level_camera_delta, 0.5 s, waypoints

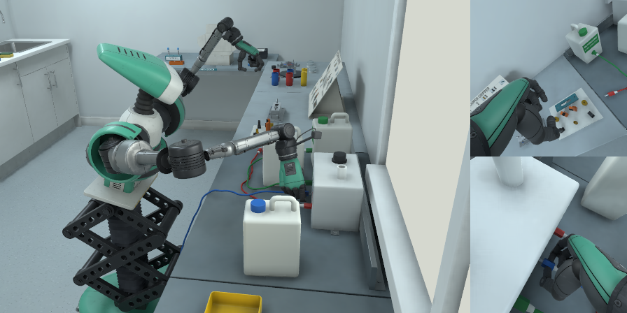R 205 705 1236, 32 90 31, -7 35 -94, 3, tips 19 34 105, 18 59 107, 7 45 63, -10 43 56, -22 42 51. L 55 450 1855, 1 100 0, -99 1 16, 18, tips 17 -24 106, 17 -70 108, 6 -44 74, -10 -40 66, -21 -39 59. Base. Camera 1600, -1 41 91, 100 2 0

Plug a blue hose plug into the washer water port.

R511499499501507502497t503523485i505478485m500500500r500500500l500500500 L501501500500500500501t500500500i500500500m500500500r500499500l500500500 B500500500
